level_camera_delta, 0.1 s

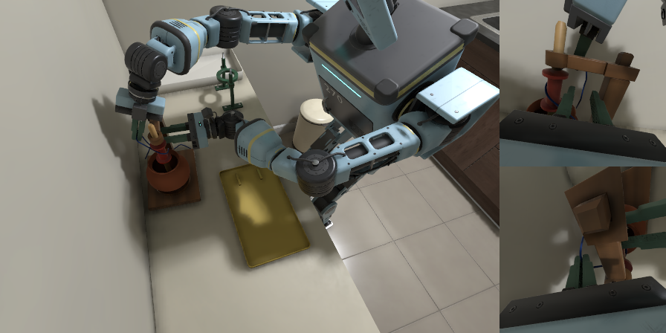R -300 531 476, -34 90 -26, 92 38 9, 3. L -239 572 515, -97 -1 -24, -24 0 97, 30. Base. Camera 765, 2 82 58, 100 -3 0

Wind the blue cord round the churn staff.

R500500500500500500498 L500500500
